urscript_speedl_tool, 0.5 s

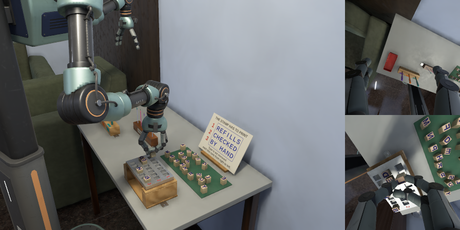R -75 603 920, -7 100 -2, 99 7 13, 2, tips 0 -19 146, 12 12 145, -12 -12 128. L -243 358 1581, 0 100 0, 78 0 -62, 126, tips 0 75 145, 12 -74 147, -12 -74 147. Base. Camera 733, 0 44 90, 100 1 0

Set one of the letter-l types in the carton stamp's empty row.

speedl(in_tool([0.001, 0.002, 0.031, 0.05, -0.03, 0.00]), a=5) # right
rq_move(254) # right
set_thumb([0.000, 0.000, 0.000]) # right
set_index([0.000, 0.000, 0.000]) # right
set_middle([0.000, 0.000, 0.000]) # right
speedl(in_tool([0.000, 0.000, 0.000, 0.00, 0.00, 0.00]), a=5) # left
rq_move(0) # left
set_thumb([0.000, 0.000, 0.000]) # left
set_index([0.000, 0.000, 0.000]) # left
set_middle([0.000, 0.000, 0.000]) # left
set_base([0.000, 0.000, 0.000])
